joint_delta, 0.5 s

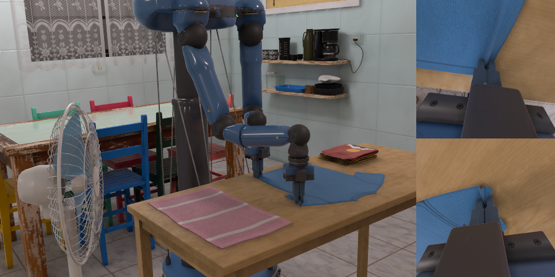R joints 5 16 81 0 -97 47, 532 -259 795, 0 0 -100, -79 -61 0, 6. L joints -57 0 102 0 -102 37, 273 -80 794, 1 0 -100, -33 -94 0, 5. Torso joints 687. Base. Camera 1145 -1603 1348, -58 79 -22, 81 58 -4

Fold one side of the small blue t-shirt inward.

R497506486501508502501 L507495500500502494501 B500500500
